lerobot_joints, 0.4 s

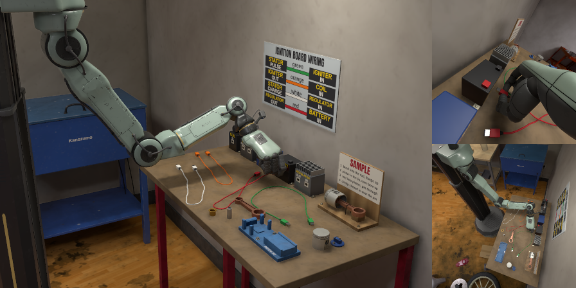R joints -14 26 86 -38 -93 77, 720 36 26, 21 3 -98, 38 -92 5, 0, tips 25 42 128, 25 68 130, 8 54 76, -13 51 67. Torso joints 564. Base. Camera 216 -1505 734, 18 92 -35, 98 -19 0
{"j1.pos": -14.4, "j2.pos": 26.4, "j3.pos": 85.6, "j4.pos": -37.9, "j5.pos": -92.9, "j6.pos": 77.2, "grip.pos": 0, "thumb_x.pos": 24.7, "thumb_y.pos": 41.7, "thumb_z.pos": 128.5, "index_x.pos": 24.8, "index_y.pos": 67.9, "index_z.pos": 130.1, "middle_x.pos": 8.2, "middle_y.pos": 53.5, "middle_z.pos": 75.6, "ring_x.pos": -13.4, "ring_y.pos": 51.4, "ring_z.pos": 66.9, "t1.pos": 564.4, "forward.pos": 0.0, "left.pos": 0.0, "turn_left.pos": 0.0}

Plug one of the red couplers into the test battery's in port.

{"j1.pos": -15.0, "j2.pos": 29.8, "j3.pos": 81.0, "j4.pos": -39.2, "j5.pos": -95.1, "j6.pos": 76.7, "grip.pos": 0, "thumb_x.pos": 26.0, "thumb_y.pos": 62.5, "thumb_z.pos": 117.3, "index_x.pos": 28.6, "index_y.pos": 48.8, "index_z.pos": 117.8, "middle_x.pos": 8.2, "middle_y.pos": 53.6, "middle_z.pos": 75.5, "ring_x.pos": -13.4, "ring_y.pos": 51.4, "ring_z.pos": 66.8, "t1.pos": 564.4, "forward.pos": -0.1, "left.pos": 0.0, "turn_left.pos": 0.0}
